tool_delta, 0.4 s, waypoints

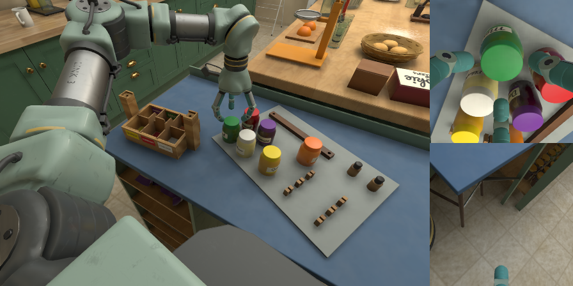R 506 322 -139, -2 56 83, 99 15 -8, 142, tips 0 -82 147, 71 41 147, -71 41 147. L 52 403 512, 0 100 0, -2 0 100, 59, tips 0 37 147, 33 -19 147, -32 -19 147. Base. Head 38 46. Camera 520, 0 72 69, 100 0 0

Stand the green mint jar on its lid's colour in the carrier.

R500501500500500500500 L500501528498500500501t500501500i500500500m500499500 B500500500
